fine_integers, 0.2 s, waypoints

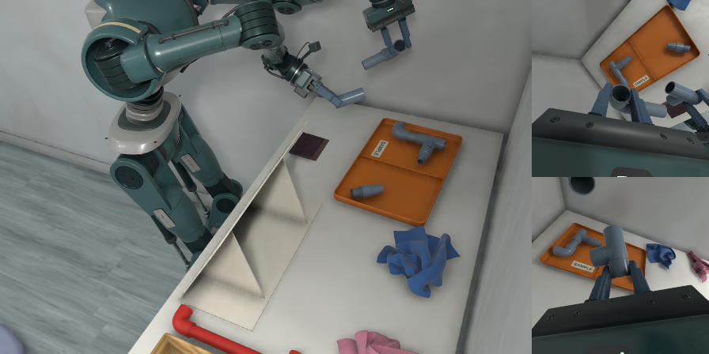R 515 0 994, 83 -28 -48, -2 -88 47, 32. L 665 59 1126, 38 -7 -92, -88 -32 -33, 32. Base. Camera 553 -1126 1726, -17 73 -66, 98 16 -7
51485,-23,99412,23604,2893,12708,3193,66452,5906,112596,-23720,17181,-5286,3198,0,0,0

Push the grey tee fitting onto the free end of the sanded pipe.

49767,1275,101811,22489,4219,13098,24,66799,5945,112483,-23713,17179,-5290,140,-4,-15,-4
